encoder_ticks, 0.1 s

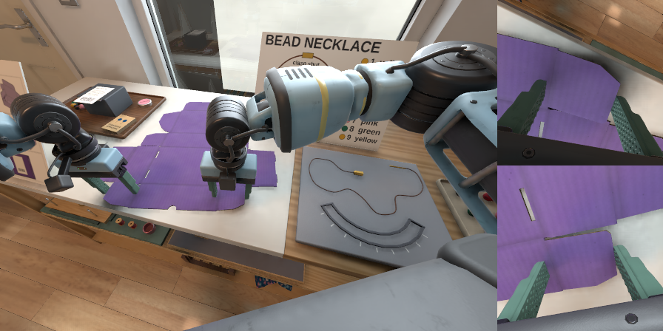R joints 131 19 -102 105 -84 76 -81, 460 -26 843, 1 5 -100, -26 -96 -5, 71. L joints 128 47 -100 98 -84 83 -145, 534 252 844, -3 -4 -100, 26 97 -5, 72. Torso joints 332. Base. Head -13 49. Camera 214 -17 1229, 64 -14 -76, -22 -98 0
3535,2267,888,3239,1087,2917,1127,71,3501,2587,914,3167,1089,2996,402,72,332,0,0,2048,1904,2608

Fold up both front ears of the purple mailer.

3545,2265,903,3235,1101,2922,1121,70,3512,2584,925,3176,1104,3008,412,70,332,0,0,2048,1904,2608
